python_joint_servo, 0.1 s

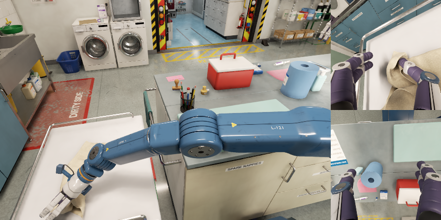R joints 162 0 76 0 -85 -90, 546 -225 422, 0 0 -100, 0 100 0, 126, tips 0 -75 146, 12 74 147, -12 74 147. L joints 110 77 39 -92 -33 147, 240 980 72, -20 77 -60, 86 -15 -49, 56, tips 0 37 146, 12 -36 147, -12 -36 147. Torso joints 783. Camera -136 678 676, 79 -15 -59, -21 -98 -3
right.servo_j([2.824, 0.000, 1.333, 0.000, -1.476, -1.571])
right.gripper.move(0.126)
right.move_thumb(0.000, -0.075, 0.146)
right.move_index(0.012, 0.074, 0.147)
right.move_middle(-0.012, 0.074, 0.147)
left.servo_j([1.917, 1.340, 0.674, -1.614, -0.584, 2.567])
left.gripper.move(0.056)
left.move_thumb(0.000, 0.037, 0.146)
left.move_index(0.012, -0.036, 0.147)
left.move_middle(-0.012, -0.036, 0.147)
torso.move(0.783)

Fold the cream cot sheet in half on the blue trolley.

left.servo_j([2.005, 1.366, 0.699, -1.700, -0.619, 2.572])
left.move_middle(-0.012, -0.037, 0.146)
